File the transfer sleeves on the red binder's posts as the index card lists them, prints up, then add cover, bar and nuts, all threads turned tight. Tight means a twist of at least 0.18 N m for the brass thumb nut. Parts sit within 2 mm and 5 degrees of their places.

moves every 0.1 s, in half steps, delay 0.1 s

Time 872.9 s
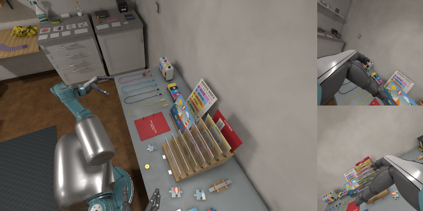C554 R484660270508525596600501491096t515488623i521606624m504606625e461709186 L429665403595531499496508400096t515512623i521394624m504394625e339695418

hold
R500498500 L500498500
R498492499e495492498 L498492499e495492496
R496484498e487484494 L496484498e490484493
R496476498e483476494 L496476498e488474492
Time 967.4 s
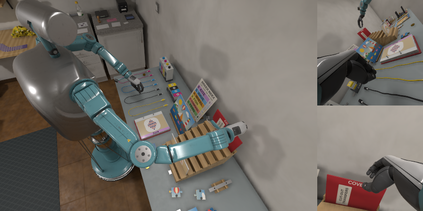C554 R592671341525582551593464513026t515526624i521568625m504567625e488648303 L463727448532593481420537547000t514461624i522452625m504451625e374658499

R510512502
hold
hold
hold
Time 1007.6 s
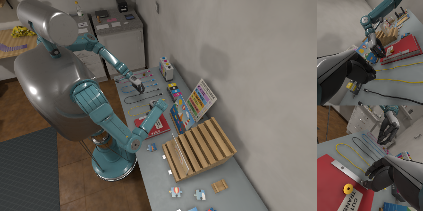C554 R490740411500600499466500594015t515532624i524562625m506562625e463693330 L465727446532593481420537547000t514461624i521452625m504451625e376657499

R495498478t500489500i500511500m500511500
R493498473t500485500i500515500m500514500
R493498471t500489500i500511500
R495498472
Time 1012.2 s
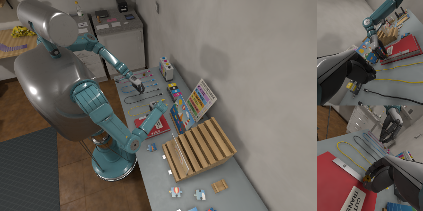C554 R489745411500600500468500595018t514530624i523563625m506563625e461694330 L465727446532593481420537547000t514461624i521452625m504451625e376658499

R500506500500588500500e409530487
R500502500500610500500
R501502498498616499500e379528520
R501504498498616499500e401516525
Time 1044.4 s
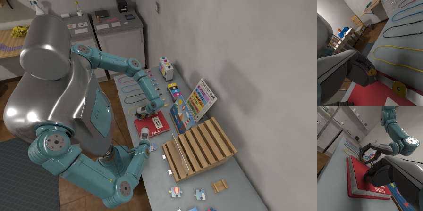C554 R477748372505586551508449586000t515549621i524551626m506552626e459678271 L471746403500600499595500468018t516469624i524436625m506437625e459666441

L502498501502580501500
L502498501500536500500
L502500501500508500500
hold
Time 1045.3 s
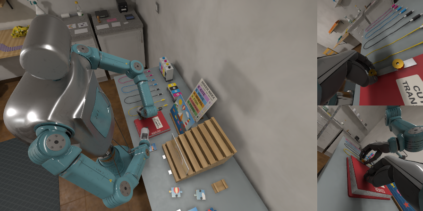C554 R477748372505586551508449586000t515549621i524551626m506552626e459678271 L471746403499600500573501431020t515471625i524436625m506436625e460665439

L500500500500386500500t500501500i500498500m500498500e477510542
L500500500500384500500t501502500i500497500m500498500
L500500500500386500500t501504500i500496500m500497500
L500500500500386500500i500497500
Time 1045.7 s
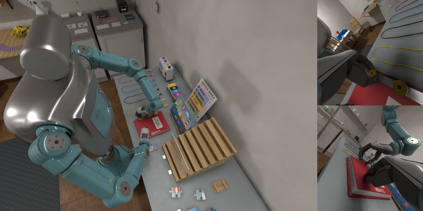C554 R477748372505586551508449586000t515549621i524551626m506552626e459678271 L471746403500600501600500504025t515473625i524433625m507433625e454668449

L500500500498386499500m500498500
L502500501498386499500e436500574
L502500501500386500500
L500500500500386500500
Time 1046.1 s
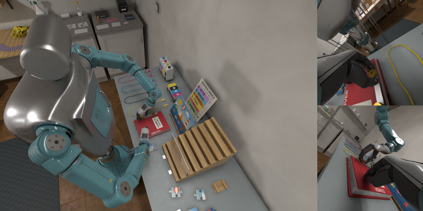C554 R477748372505586551508449586000t515549621i524551626m506552626e459678271 L471746403500600501565500576030t515476624i524431625m507431625e441668464

L500502500500390500500
L500502500499396497500
L499500497499402497500e429502536
L497498497498408499500e427516520
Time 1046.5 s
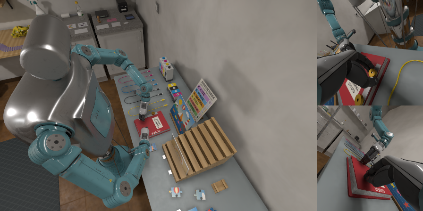C554 R477748372505586551508449586000t515549621i524551626m506552626e459678271 L471746404500600501492499600030t515476624i524431625m507431625e426668474

L499500497498412499500
L499500497498410499500
L502500496500408500500
L502500496500402500500
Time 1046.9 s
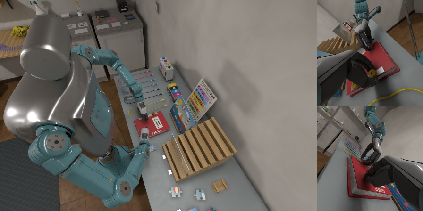C554 R477748372505586551508449586000t515549621i524551626m506552626e459678271 L470746403499600500433499575030t515476624i524431625m507431625e410675473

L503500499501392498500
L502500501501386498500
L501502503502384501500
L500502500502384501500
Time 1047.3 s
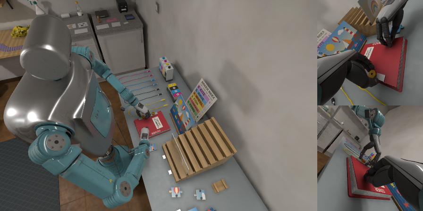C554 R477748372505586551508449586000t515549621i524551626m506552626e459678271 L471746403500600499400500507030t515476624i524431625m507431625e393692453

L500502500502384501500
L499500497502416501500
L498502495502462501500
hold
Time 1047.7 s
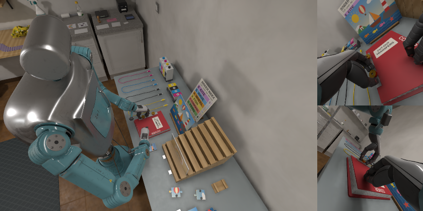C554 R477748372505586551508449585000t515549621i524551626m506553626e459678271 L471746403500600499418500443030t515476624i524431625m507431625e389700430

hold
L501500498
hold
hold
hold
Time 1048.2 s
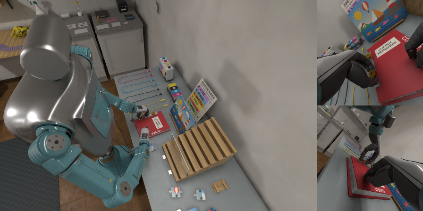C554 R477748372505586551508449586000t515549621i524551626m506553626e459678271 L471746403500600500418500442030t515476624i524431625m507431625e389700430

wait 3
Lt500499500i500501500
L500500500t500494500i500505500m500505500
L497500501500506500500
L497500501500546500500t500495500i500505500m500505500
L500500500500588500500t500499500i500501500m500500499e509466620
L502500501500610500500t500493498i499503499m500503499
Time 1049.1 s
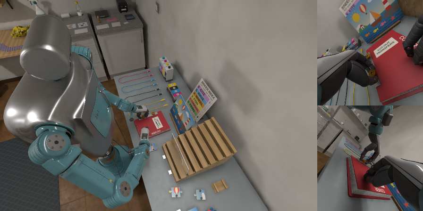C554 R477748372505586551508449585000t515549621i524551626m506553626e459678271 L470746403500600500408500461021t516471625i524435626m507435626e389696442

L500500500499614502500t501487496i499506498m500505498
L501500498499616502500t500484495i499507498m499507498
L500500500497614501500i499507498m499507497
L500500500497608501500t500485495i499508498m500508497
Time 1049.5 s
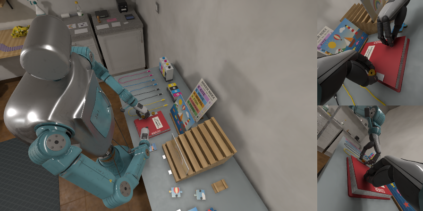C554 R477748372505586551508449586000t515549621i524551626m506553626e459678271 L470746403500600501409499541018t516469624i524437625m506436625e402682468

L502500501497600501500i499507498
L502500501499594502500m500508497
L501500503499588502500e591446513
L503500503499588502500
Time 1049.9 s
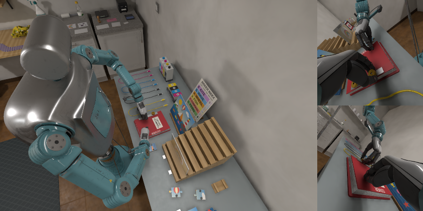C554 R477748372505586551508449586000t515549621i524551626m506553626e459678271 L470746403500600501458499591018t516469624i524438625m506436625e422668475

L502500501499596502500
L501500498499606502500
L501498498499612502500
L501498498499616502500
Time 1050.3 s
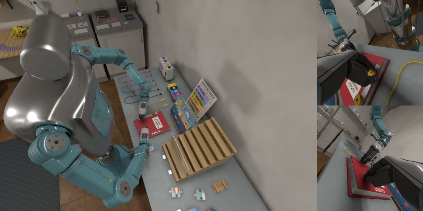C554 R477748372505586551508449586000t515549621i524551626m506553626e459678271 L470746404500600501527499596018t516469624i524437625m506436625e436667468

L501500498499616502500
L499500497500616500500
L499498497500616500500t498485495e567494425
L499498497502616501500
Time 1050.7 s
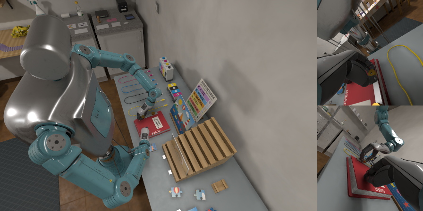C554 R477748372505586551508449586000t515549621i524551626m506553626e459678271 L471746404500600499589500545018t516469624i524438625m506436625e450668454

L499500497502616501500e555484431
L497500497502616501500
L497498497502616501500
L496498498502612501500
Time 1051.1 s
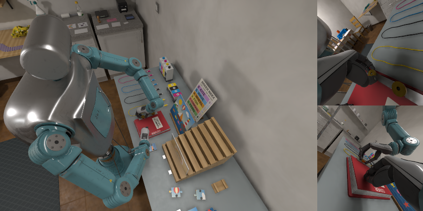C554 R477748372504586551508449586000t515549621i524551626m506553626e459678271 L471746403500600500594500465018t516470624i524438625m506436625e459665441

L496500498500574500500e518488475
L496500498500532500500
hold
hold
